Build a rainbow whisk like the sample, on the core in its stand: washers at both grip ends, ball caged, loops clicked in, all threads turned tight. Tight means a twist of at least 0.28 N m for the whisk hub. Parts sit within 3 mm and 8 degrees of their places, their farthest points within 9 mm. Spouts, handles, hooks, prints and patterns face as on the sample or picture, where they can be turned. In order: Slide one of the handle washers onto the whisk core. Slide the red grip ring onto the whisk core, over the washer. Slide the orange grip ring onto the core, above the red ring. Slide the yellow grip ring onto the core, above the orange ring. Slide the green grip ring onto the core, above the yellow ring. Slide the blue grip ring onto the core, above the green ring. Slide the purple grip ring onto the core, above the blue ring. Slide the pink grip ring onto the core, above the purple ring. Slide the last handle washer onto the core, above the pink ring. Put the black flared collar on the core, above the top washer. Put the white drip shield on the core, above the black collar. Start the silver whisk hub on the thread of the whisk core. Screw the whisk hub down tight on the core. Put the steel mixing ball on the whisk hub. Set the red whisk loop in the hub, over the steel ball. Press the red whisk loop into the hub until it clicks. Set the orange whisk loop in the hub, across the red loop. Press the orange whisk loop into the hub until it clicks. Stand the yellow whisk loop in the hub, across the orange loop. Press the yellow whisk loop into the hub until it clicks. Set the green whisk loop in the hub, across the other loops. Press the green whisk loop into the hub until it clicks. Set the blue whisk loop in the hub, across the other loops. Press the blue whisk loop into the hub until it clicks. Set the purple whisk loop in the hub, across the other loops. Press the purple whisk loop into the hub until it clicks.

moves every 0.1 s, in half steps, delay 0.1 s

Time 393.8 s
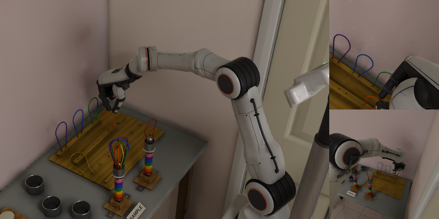C539 R468817642500600499414500551000t521553677i523579678m509561605r486557594l469555585e563716558

Rt500504500i500495500
Rt500504500i500499500
Rt500502499i500496499r500500499l501500499
R501498498t500504498i501495498m500500496r500500496l501501497
R501490498m500499495l501501496
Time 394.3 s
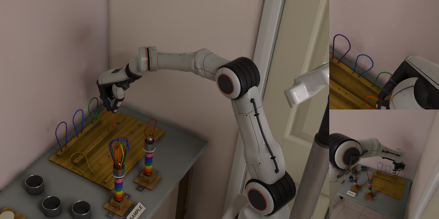C539 R468816642500600499414500551000t521555677i523576679m509561605r486557593l470555584e563716558

R504478498t500506498i501493498r500500496l501501496
R505458497m500500495r500500496l500501497
R506444492500498500500r500500496l500501497
R511426478500496500500t501506499m500501496r500501496l500501497
R520416462498494499500
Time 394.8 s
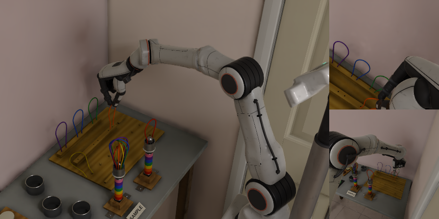C539 R469807641499600500413500550000t521555676i523575678m509561597r486557586l470557578e565714556

R528412445500492497500m500501498r500502498
R533416436500490497500
R536422431497488497500
R536424431497488497500
R537426429497488497500
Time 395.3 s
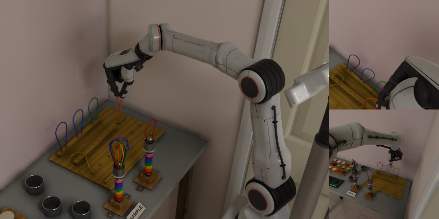C539 R476785626500600500409500542000t521555677i523575679m509562595r486559584l469558577e576706542

R537424429497488495500
R537424429497488495500
R537426429495488496500
R541426427495488496500
R541428427497488495500
